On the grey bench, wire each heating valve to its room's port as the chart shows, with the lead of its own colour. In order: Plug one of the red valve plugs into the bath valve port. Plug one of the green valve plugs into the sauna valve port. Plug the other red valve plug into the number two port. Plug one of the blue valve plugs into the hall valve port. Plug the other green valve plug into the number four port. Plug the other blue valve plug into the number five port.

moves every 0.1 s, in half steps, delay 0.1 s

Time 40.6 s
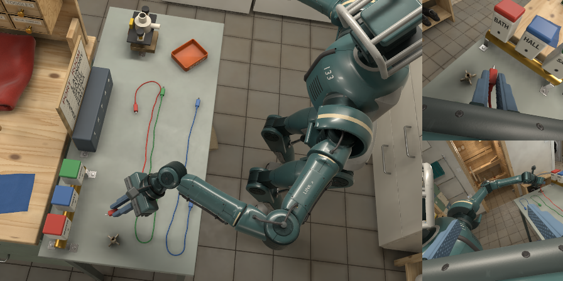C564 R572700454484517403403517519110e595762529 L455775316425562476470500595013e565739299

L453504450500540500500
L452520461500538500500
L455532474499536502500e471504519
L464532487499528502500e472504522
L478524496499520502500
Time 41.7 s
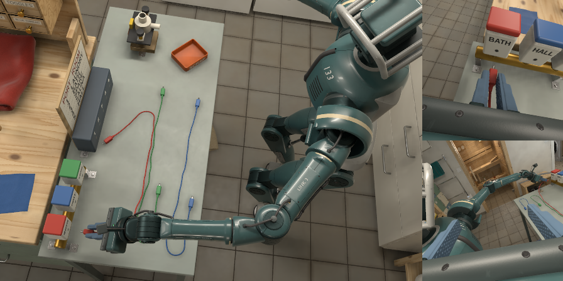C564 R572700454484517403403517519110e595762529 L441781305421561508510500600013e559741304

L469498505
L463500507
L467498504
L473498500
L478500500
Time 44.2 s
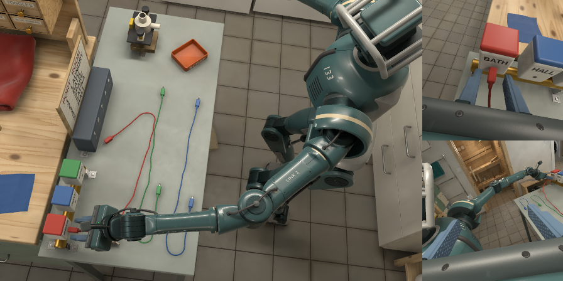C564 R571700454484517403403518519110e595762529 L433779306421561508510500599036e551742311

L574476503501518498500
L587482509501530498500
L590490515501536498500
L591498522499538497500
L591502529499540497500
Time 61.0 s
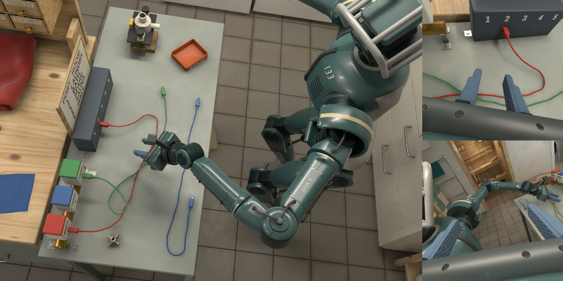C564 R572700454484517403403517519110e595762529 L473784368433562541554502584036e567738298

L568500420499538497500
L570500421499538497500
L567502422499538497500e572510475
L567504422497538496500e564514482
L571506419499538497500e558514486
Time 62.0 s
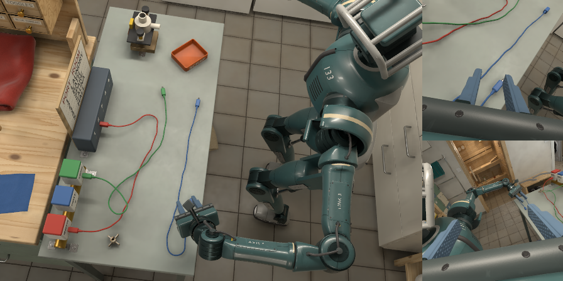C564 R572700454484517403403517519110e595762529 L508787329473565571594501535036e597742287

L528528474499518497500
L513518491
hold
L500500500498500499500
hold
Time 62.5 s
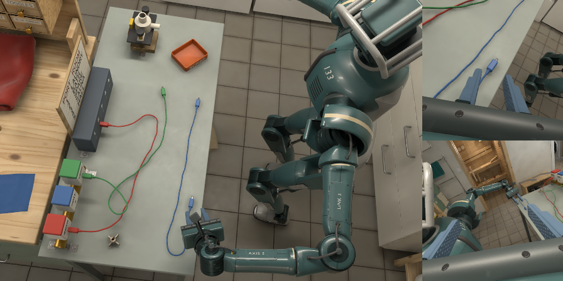C564 R572700454484517403403517519110e595762529 L514792324482566573597500524036e598743287

hold
L497514514500500500496
L494526530
L491534540
L491534540
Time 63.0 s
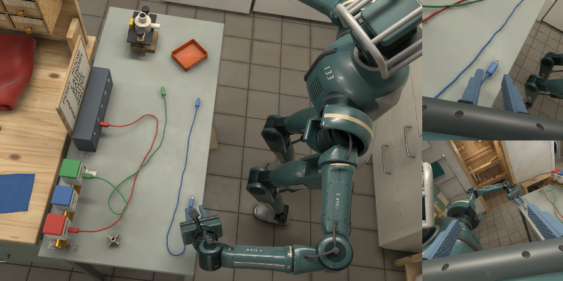C564 R572700454484517403403517519110e595762529 L513795328482567572597500524032e596743287

L491534536
L494530526
L497518516
hold
hold
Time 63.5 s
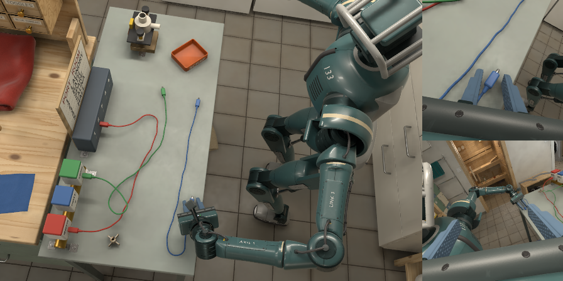C564 R572700454484517403403517519110e595762529 L511802335482567572597500524032e592742288

L501500498500500500468
hold
hold
hold
hold
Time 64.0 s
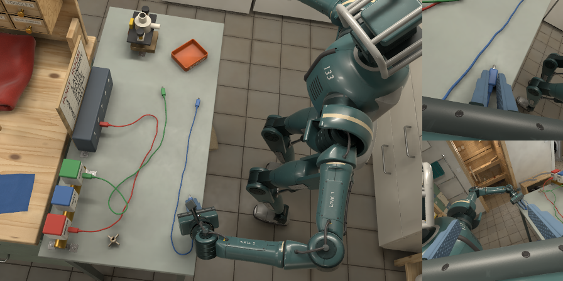C564 R572700454484517403403517519110e595762529 L511802335482567572597500524014e592742288

hold
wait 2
L496478500500494500500
L489454499500486500500
L479434498500478500500
L466424497500470500500
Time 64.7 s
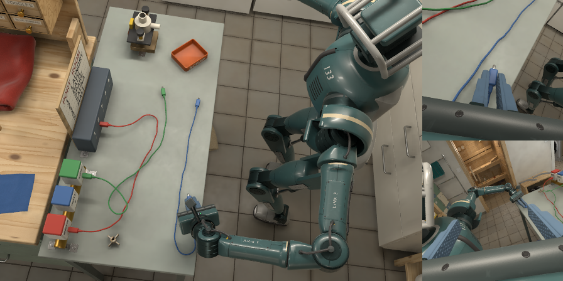C564 R572700454484517403403517519110e595762529 L509794335475567570594500533013e595742288

L452424494500464500500
L438430490500462500500
L426442488500460500500
L419452489500460500500
L412462488499462502500
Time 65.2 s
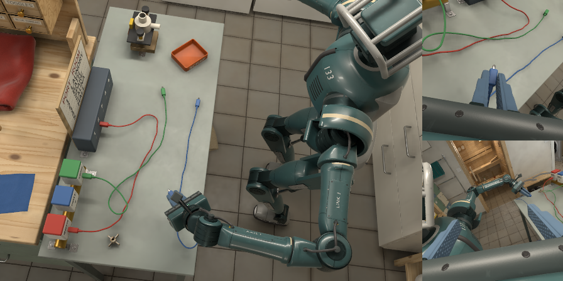C564 R572700454484517403403517519110e595762529 L495778333455567560580500560013e594741288

L409470487499462502500
L407482486499460502500
L407490486499460502500
L407498486499462502500
L407506486500462500500
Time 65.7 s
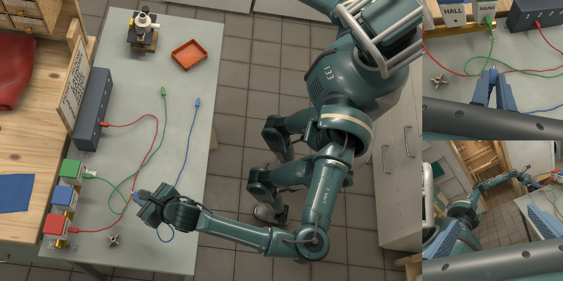C564 R572700454484517403403517519110e595762529 L468772329436566538551500586013e576738293

L407516486500460500500
Re498500499 L410522487499460502500e432490540
L416530490497462501500
L427532491497466501500
L447536494498472499500
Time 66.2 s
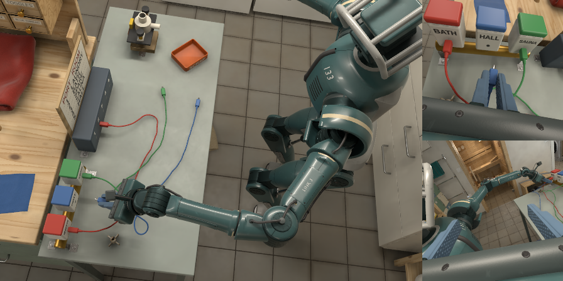C564 R572700454484517403403517519110e595762529 L446777326427566517522500597013e562737302

L464528496500480500500
L484516497
hold
L501502498
hold
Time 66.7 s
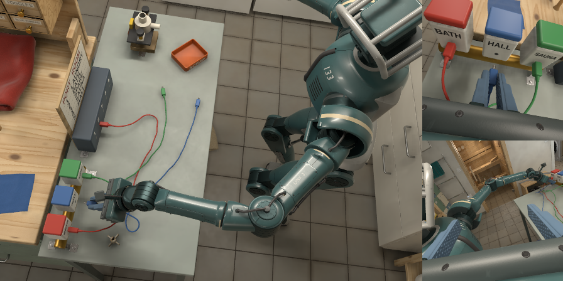C564 R572700454484517403403517519110e595762529 L440781325426566508511499599013e554737308

hold
hold
hold
L488500503500498500500
L473500505
L471500506500498500500
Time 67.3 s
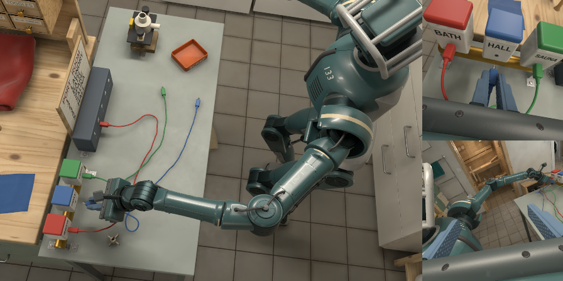C564 R572700454484517403403517519110e595762529 L438781326426566508510499599013e553737309

L476500504
L479498501
L481500502
L481500502
L479500501
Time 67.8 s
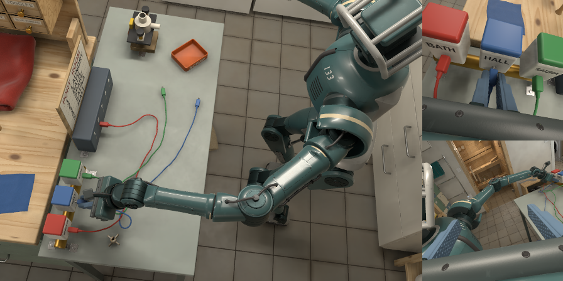C564 R572700454484517403403517519110e595762529 L433782327427567508510499600013e547738316

L477500502
L477500502
L484500501
L491500500
L498500499
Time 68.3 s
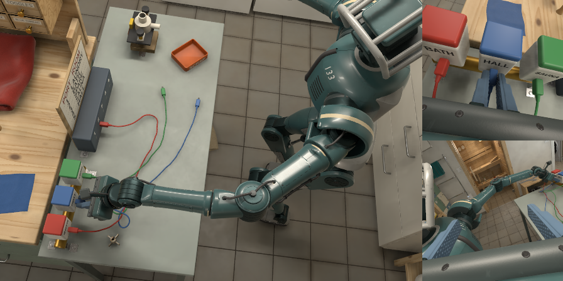C564 R572700454484517403403517519110e595762529 L432782327427568508510499600013e546739318

L503500499
hold
L502498501
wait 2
L503498499500500500523
hold
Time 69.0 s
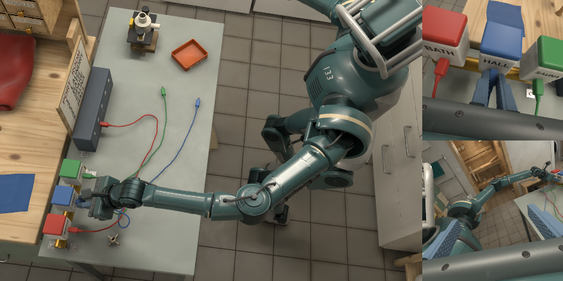C564 R571700454484517403403518519110e595762529 L432782327426567507509499600013e547738316

hold
L500502500
hold
hold
L509492500
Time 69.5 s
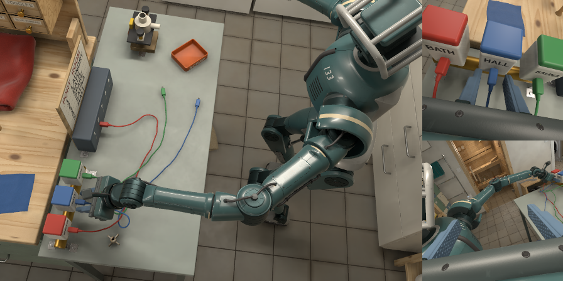C564 R572700454484517403403517519110e595762529 L432782327426567507509499600036e547738315

L523480498
L540470509500504500500
L558468533500510500500
L567476559502516501500
L566488579502520501500
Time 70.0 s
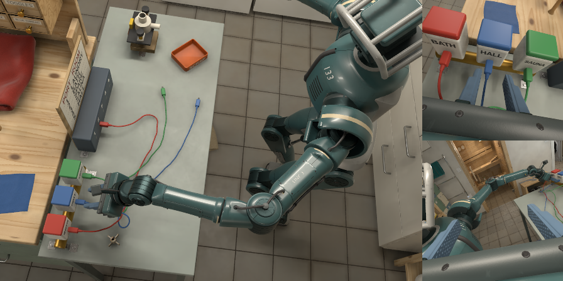C564 R572700454484517403403517519110e595762529 L440776329426566510512500599036e554736308

L562496588502524501500
L558502595502524501500e518498486
L555506596502524501500e513492491
L554508595502524501500e507498495
L554510595502524501500e500502500
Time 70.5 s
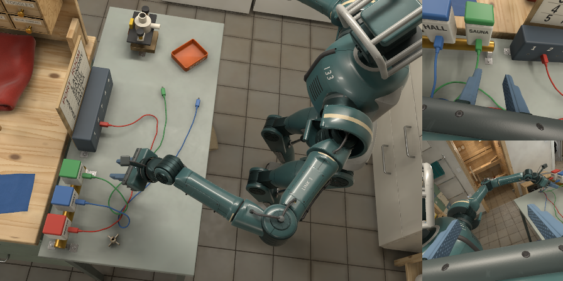C564 R572700454484517403403517519110e595762529 L456775352428565525532499595036e561735302

L551512596502524501500
L550510598502524501500
L550514598502524501500
L550516598501524503500
L548516597501524503500
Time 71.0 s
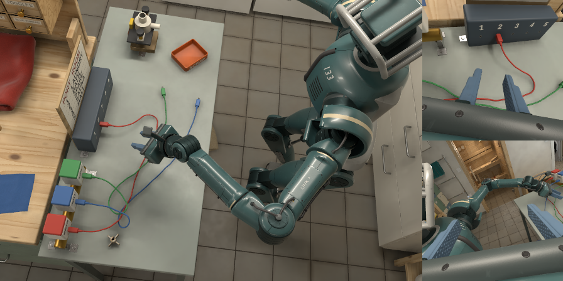C564 R572700454484517403403517519110e595762529 L470778378434564540552499586036e559736304

L547518599500524500500e468498529
L546520598500524500500e467494531
L546522598502524501500
L543524594502524501500
L539526593502524501500
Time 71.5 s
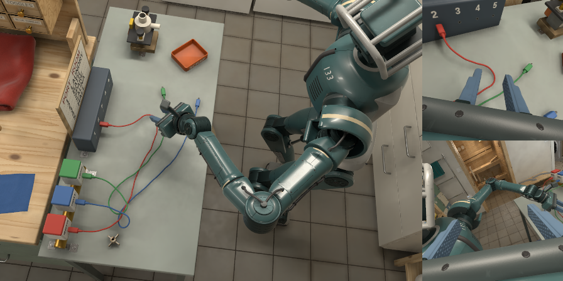C564 R572700454484517403403517519110e595762529 L483784407445563555571500571036e549737313

L534530590502522501500
L524530574501518503500e467508544
L515528552501514503500e476504535
L505520527500508500500e487508522
L501510512e494506508
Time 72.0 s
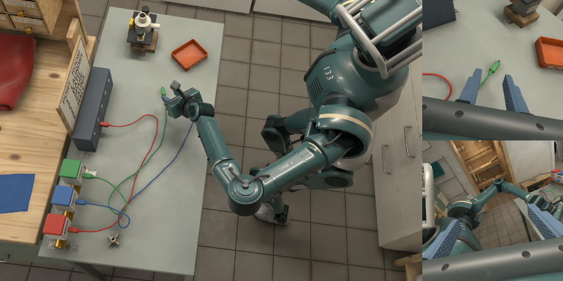C564 R572700454484517403403517519110e595762529 L490790425453561564581500559036e542739322

hold
hold
hold
hold
L492512512500500500496
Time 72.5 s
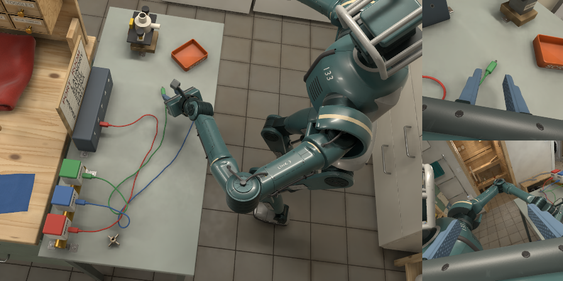C564 R572700454484517403403517519110e595762529 L490792426455562564582500558036e542740324

L482524523
L477532533
L474534534
L479534530
L485528522
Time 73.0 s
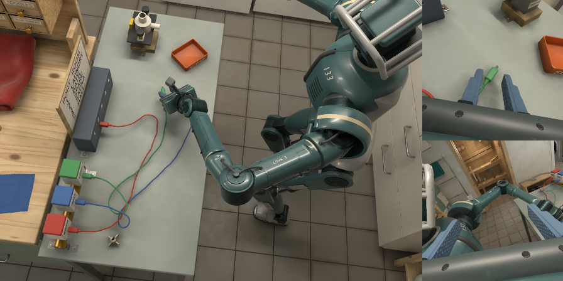C564 R572700454484517403403517519110e595762529 L485799433455562564582500558032e537744333

L492516512
hold
hold
L500502500500500500468
L500502500
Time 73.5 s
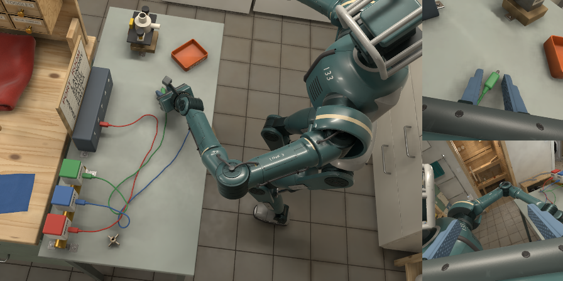C564 R572700454484517403403517519110e595762529 L483801436455562564582500558032e536746334

hold
hold
hold
hold
hold
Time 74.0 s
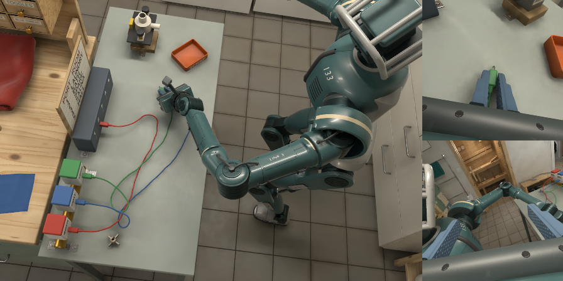C564 R572700454484517403403517519110e595762529 L483802436455562564582500558013e536746334

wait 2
L498480499500494500500
L495460497500488500500e502486496
L487442494499480502500e499480497
L481438489500472500500e500482500
L470440483500466500500e496484503
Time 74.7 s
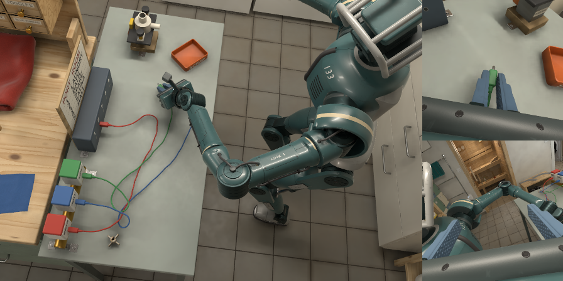C564 R572700454484517403403517519110e595762529 L482794435449562560577500564013e536743334

L458440477500464500500
L450460471500464500500
L440466468499464502500
L437490465499466502500
L434504466500464500500
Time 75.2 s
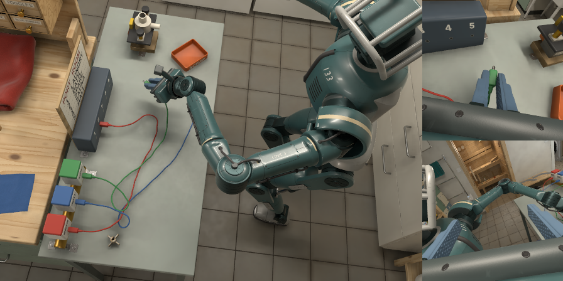C564 R572700454484517403403517519110e594762529 L471781428433562541552500585013e535740336

L434520468500464500500
L438528472499466502500e489510541
L446536478499468502500
L455540483499470502500
L469538490500476500500
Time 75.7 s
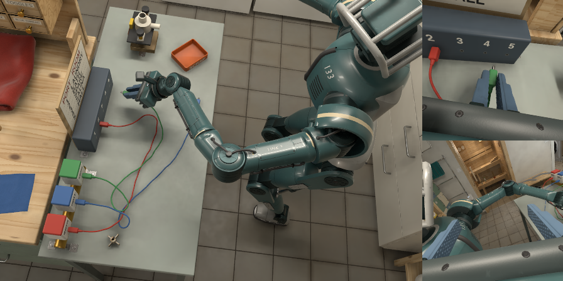C564 R572700454484517403403517519110e596762529 L453788420423562516520500598013e532744348

L480524495500484500500
L491510500500492500500
L498504499
L500502500
hold
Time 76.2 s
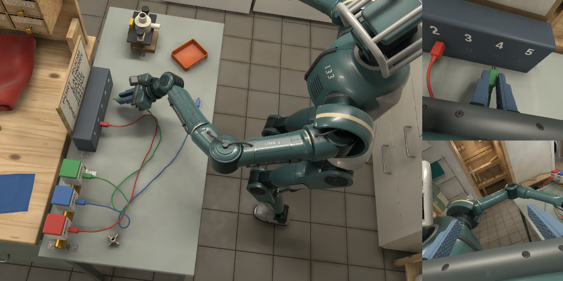C564 R572700454484517403403517519110e596762529 L449792419422562508510500600013e532746352

L497500501
L488500503
L476500504500498500500
L471500504
L476500504
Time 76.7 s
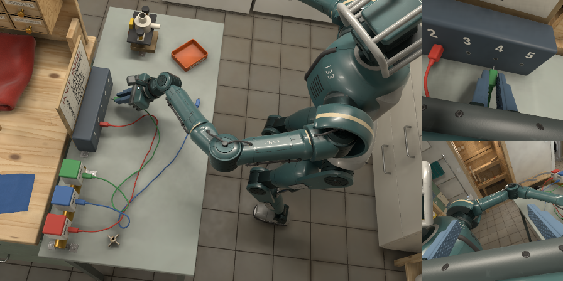C564 R572700454484517403403517519110e596762529 L446792419422562507509500600013e531746355

L479500501
L482500500
L479498501
L475500501
L473500500
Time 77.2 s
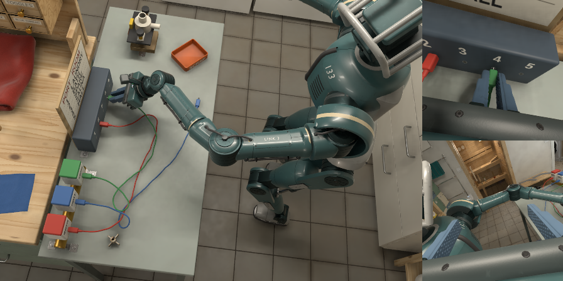C564 R572700454484517403403517519110e596762529 L442792420422563507509500600013e531747358

L471500499
L483500498
L489500499
L496500498
L501500498
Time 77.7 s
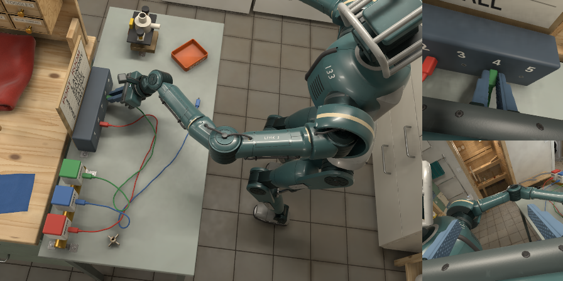C564 R572700454484517403403517519110e596762529 L441792420423563507509500600013e531747359

L501500498
hold
hold
L501500498500500500523
hold
hold
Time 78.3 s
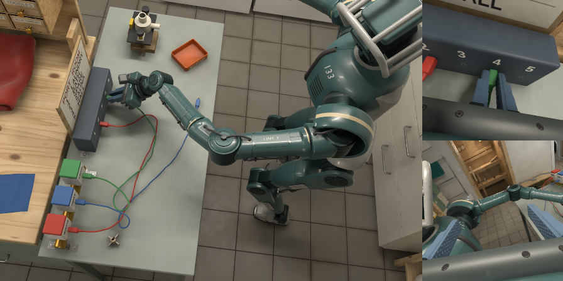C564 R572700454484517403403517519110e596762529 L441792420422562508510500600016e531747358

hold
hold
hold
L509492500
L525480499
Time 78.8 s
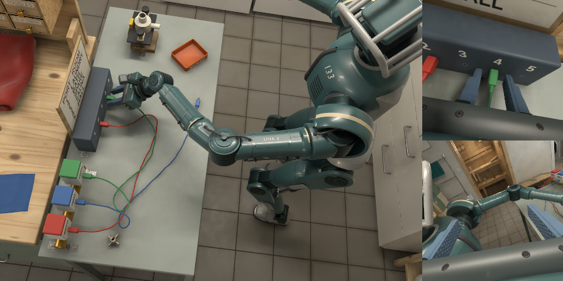C564 R572700454484517403403517519110e596762529 L441792419422562508510500600036e531747357

L544474497500506500500
L564474496500518500500
L579478494500528500500e514478422
L579482494499532497500
L578488496499536497500
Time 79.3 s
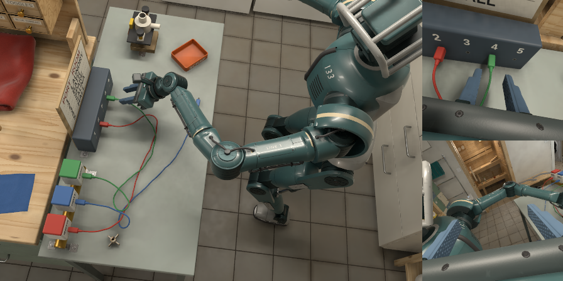C564 R572700454484517403403517519110e595762529 L454786419423561516521500598036e533743345

L578490496499538497500
L579492494499538497500
L579492494499536497500
L579494494501536498500
L580496492501538498500e535484442
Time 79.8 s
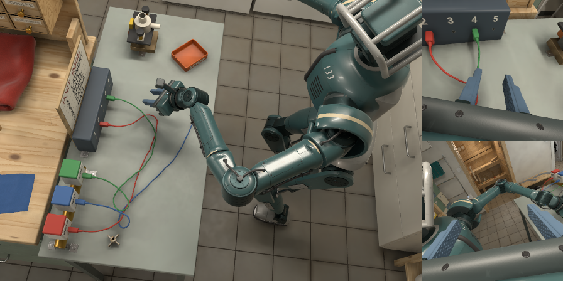C564 R572700454484517403403517519110e595762529 L475783417433563539551501586036e540741326

L580498490499538497500
L580500492499536497500
L580504492499536497500
L580506490500538500500
L580506490500538500500
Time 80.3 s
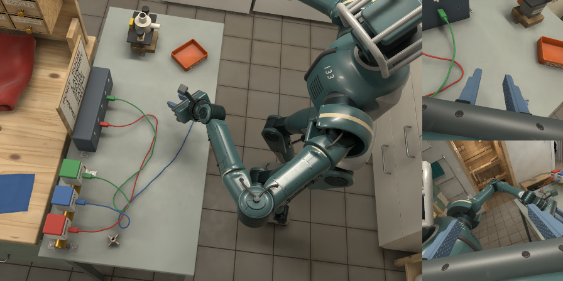C564 R572700454484517403403517519110e595762529 L497783415451564559577501564036e549738313

L582510491499536497500
L573518496499536497500
L559530502499534497500e510498489
L537534507498528499500
L508528511500522500500
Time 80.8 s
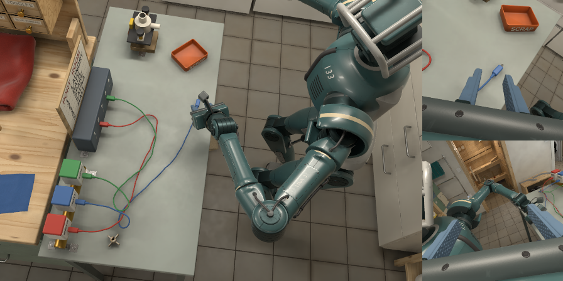C564 R572700454484517403403517519110e596761529 L517789414475565572594500533036e557738306

L493520510500514500500
hold
hold
hold
L497512514500500500496
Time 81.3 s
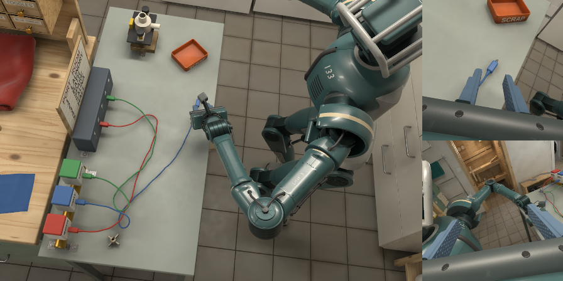C564 R572700454484517403403517519110e596762529 L517792415481565574597500525036e555739307

L493526528
L491534538
L490536539
L494534535
L494528526
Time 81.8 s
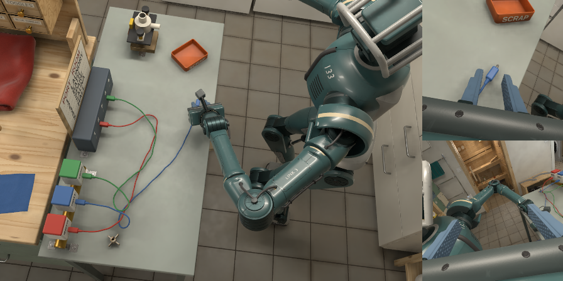C564 R572700454484517403403517519110e596762529 L515798422481565574597500525032e549741314

L495516515
hold
hold
L501500498500500500468
L500500500
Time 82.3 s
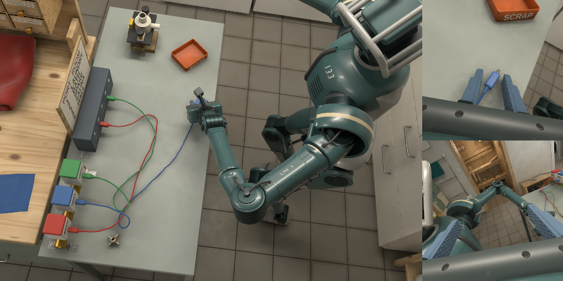C564 R572700454484517403403517519110e596762529 L514802426481565574597500525032e546743318

hold
hold
hold
hold
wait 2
L496478500500494500500
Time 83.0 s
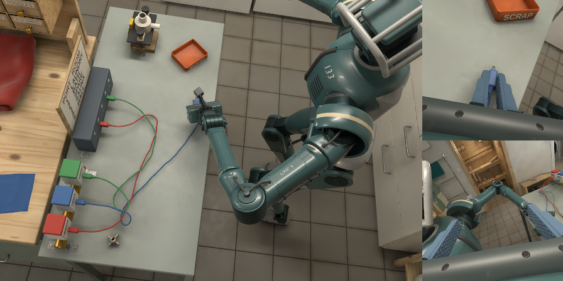C564 R572700454484517403403517519110e596762529 L514802426481565574597500525013e546743318

L491454500500486500500e504482493
L481436502500476500500e501480498
L470430503500468500500e497480501
Re498500499 L455434505500464500500e489486513
L441440507500462500500
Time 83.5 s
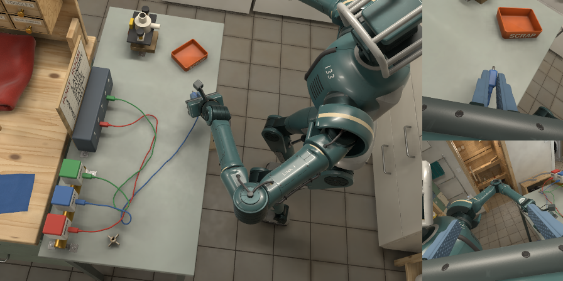C564 R572701454484517403403517519110e595762529 L509788426467565569590500543013e545739318

L429454508500462500500
L422468509500462500500
L417480511499462502500
L414490512499462502500e469496554
L415502510499462502500e470496557
